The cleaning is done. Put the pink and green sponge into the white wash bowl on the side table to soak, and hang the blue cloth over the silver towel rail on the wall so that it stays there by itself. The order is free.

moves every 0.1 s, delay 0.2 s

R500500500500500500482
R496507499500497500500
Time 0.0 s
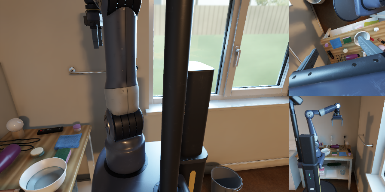C522 R449521439500600500511500401110e484483365

R491517497500493500500
R486528494500489500500
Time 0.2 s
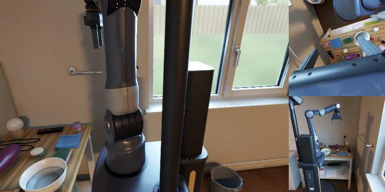C522 R449521439500600500511500401109e484483365

R481538492500485500500
R478544491500482500500
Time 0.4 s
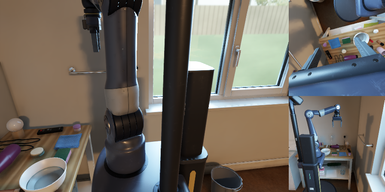C522 R446526438500600500519500402092e484483364

R477545491500481500500
R477546491500481500500
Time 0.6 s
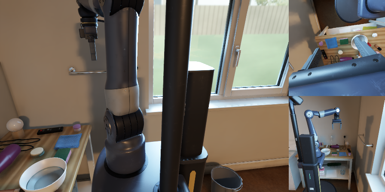C522 R442535436500600500531500405092e485483364

R476546491500481501500
R476546491500481501500
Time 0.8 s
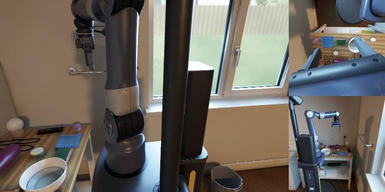C522 R437545434501600500544499410092e485483364

R477546491500481500500
R477546492500482500500
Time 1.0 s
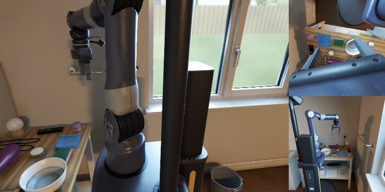C522 R431556432500600500557500418092e484483366

R477546491500482501500
R477545491500481501500
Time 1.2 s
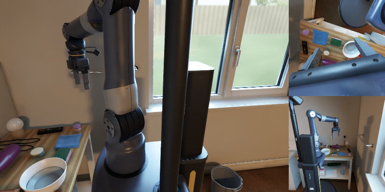C522 R426566430501600500569499427092e482483370

R477546491500481500500
R477546491500481500500
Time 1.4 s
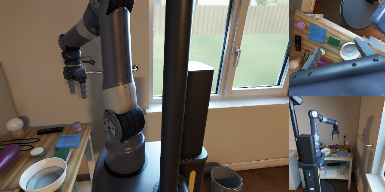C522 R421577428500600500578500438092e478483373

R477546491500481501500
R477545491500482501500
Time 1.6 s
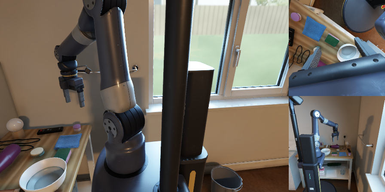C522 R416587426501600500587499450092e472484378

R476546491500481501500
R477546491500481500500
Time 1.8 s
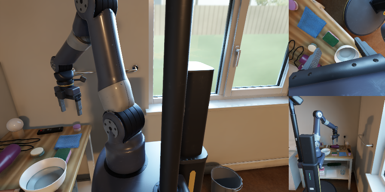C522 R411598424500600500593500463092e465485383

R477547491500481500500
R477544491500482501500
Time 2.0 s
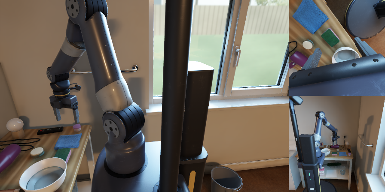C522 R406608422500600500597500477092e457488387

R479542491500483501500
R482536493500485501500
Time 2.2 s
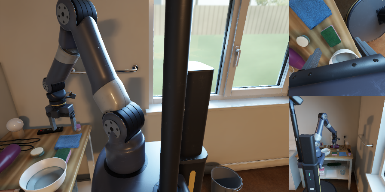C522 R401618420501600500600499491092e447492391

R486528495500489501500
R492516497500494500500
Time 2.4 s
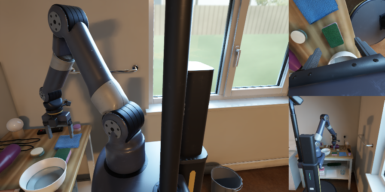C522 R396628418501600500600499504092e439497394

R498505499500497500500
hold
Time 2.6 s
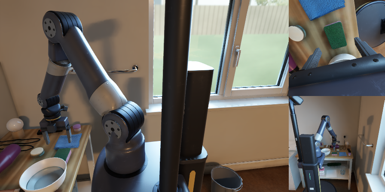C522 R393633417500600500599500511092e433501396

R501499500
hold
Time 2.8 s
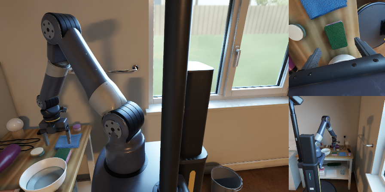C522 R393634417500600500599500513092e431502396

hold
hold
R501499499
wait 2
